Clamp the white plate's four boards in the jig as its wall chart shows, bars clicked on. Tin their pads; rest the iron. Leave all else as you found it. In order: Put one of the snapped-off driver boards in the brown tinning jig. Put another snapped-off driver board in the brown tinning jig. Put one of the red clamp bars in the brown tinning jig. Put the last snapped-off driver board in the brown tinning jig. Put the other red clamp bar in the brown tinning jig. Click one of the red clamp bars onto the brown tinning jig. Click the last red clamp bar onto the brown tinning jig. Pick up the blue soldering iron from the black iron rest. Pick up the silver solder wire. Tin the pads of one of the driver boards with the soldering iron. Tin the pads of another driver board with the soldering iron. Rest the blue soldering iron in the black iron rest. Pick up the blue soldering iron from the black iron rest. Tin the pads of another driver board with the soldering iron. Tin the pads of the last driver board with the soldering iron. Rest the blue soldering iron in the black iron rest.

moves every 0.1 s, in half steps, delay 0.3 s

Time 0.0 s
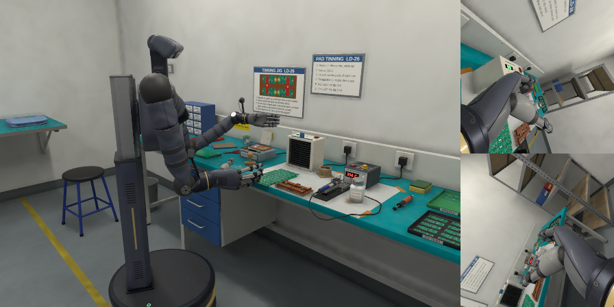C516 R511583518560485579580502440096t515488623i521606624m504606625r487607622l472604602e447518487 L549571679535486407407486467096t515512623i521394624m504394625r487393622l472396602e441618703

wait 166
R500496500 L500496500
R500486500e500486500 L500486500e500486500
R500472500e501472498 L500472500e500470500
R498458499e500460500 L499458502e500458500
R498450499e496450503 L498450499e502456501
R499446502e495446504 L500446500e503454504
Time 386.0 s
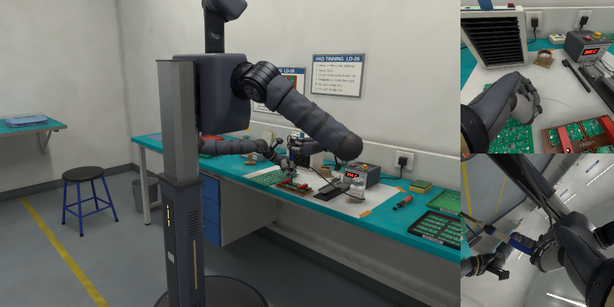C516 R563586587435498576425514435005t515534624i524555626m507554625r490543556l478541551e588563496 L576635630544581461434500425000t517458607i519449608m507455562r490457556l478458551e457595628

hold
hold
hold
hold
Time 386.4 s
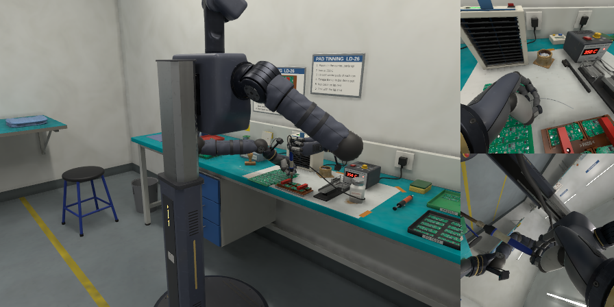C516 R563586587435498576425514435005t515534624i524555626m507554625r490543556l478542551e588563496 L576635630544581461434500425000t517458607i519449608m507455562r490457556l478458551e457595628

hold
hold
hold
hold
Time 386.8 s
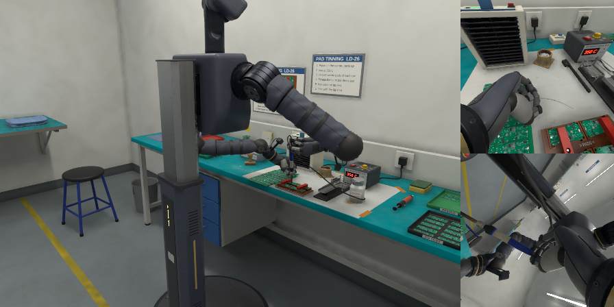C516 R563586587435498576425514435005t515534624i524555626m507554625r490543556l478541551e588563496 L576635630544581461434500425000t517458607i519449608m507455562r490457556l478458551e457595628

hold
R503504499
R505506498
R504508497
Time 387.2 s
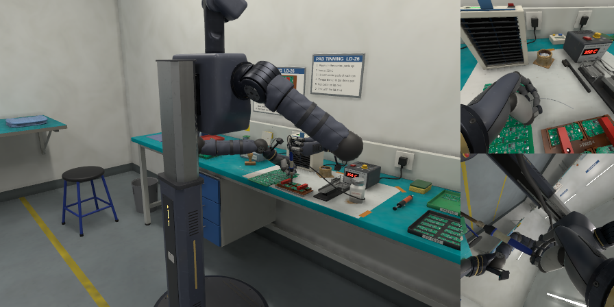C516 R563586587435498576425514435005t515534624i524555626m507554625r490543556l478541551e588563496 L576635630544581461434500425000t517458607i519449608m507455562r490457556l478458551e457595628

R501506498
hold
hold
hold
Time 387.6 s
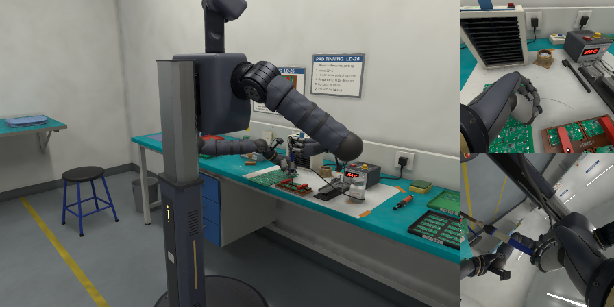C516 R564588587435498576425514435005t515534624i524555626m507554625r490543556l478541551e588563496 L576635630544581461434500425000t517458607i519449608m507455562r490457556l478458551e457595628

hold
hold
hold
hold
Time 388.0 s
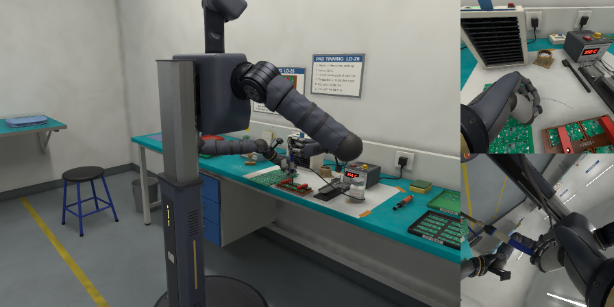C516 R564588587435498576425514435005t515534624i524555626m507554625r490543556l478541551e588563496 L576635630544581461434500425000t517458607i519449608m507455562r490457556l478458551e457595628

hold
hold
hold
hold
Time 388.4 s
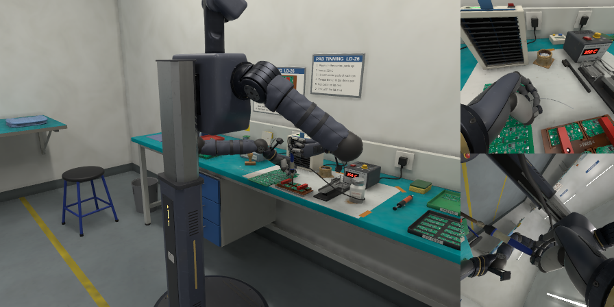C516 R564588587435498576425514435005t515534624i524555626m507554625r490543556l478542551e588563496 L576635630544581461434500425000t517458607i519449608m507455562r490457556l478458551e457595628

hold
hold
hold
hold
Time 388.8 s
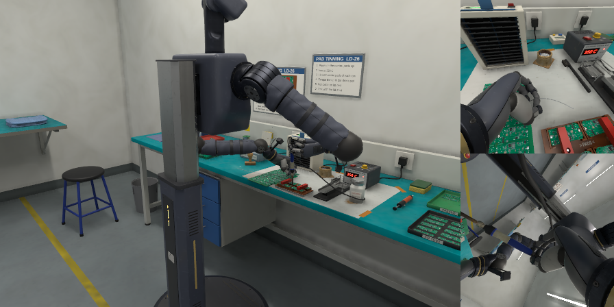C516 R564588587435498576425514435005t515534624i524555626m507554625r490543556l478541551e588563496 L576635630544581461434500425000t517458607i519449608m507455562r490457556l478458551e457595628

hold
hold
hold
hold
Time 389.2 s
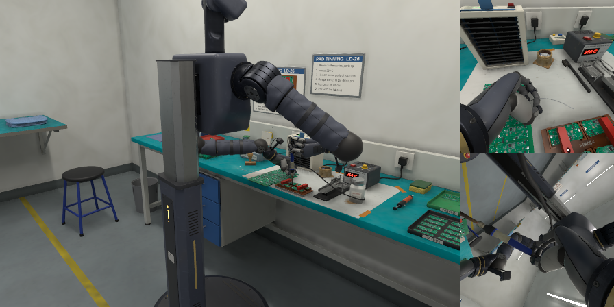C516 R564588587435498576425514435005t515534624i524555626m507554625r490543556l478541551e588563496 L576635630544581461434500425000t517458607i519449608m507455562r490457556l478458551e457595628

hold
R502490501
R502480505
R506478519
